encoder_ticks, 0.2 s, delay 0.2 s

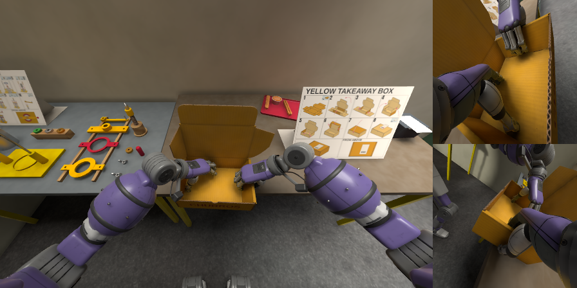R joints 41 43 -34 110 75 -71 -53, 382 -121 804, 1 3 -100, 5 100 3, 24, tips 15 31 123, 21 69 125, 4 69 125, -13 69 122. L joints 36 29 -35 115 39 -67 -12, 414 50 795, 3 -2 -100, -58 81 -4, 96, tips 15 13 121, 21 -106 124, 4 -106 125, -13 -106 122. Torso joints 440. Base. Head -1 50. Camera 158 -1 1320, 65 -1 -76, -1 -100 0
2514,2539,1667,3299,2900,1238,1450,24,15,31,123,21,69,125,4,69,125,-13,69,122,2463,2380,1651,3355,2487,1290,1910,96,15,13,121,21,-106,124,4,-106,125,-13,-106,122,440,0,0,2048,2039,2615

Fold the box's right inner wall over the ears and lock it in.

2504,2545,1682,3288,2930,1248,1428,2,16,46,118,21,58,122,4,61,122,-12,65,121,2452,2381,1650,3336,2488,1312,1898,90,17,8,122,20,-106,124,3,-103,127,-13,-106,122,440,0,0,2048,2039,2614
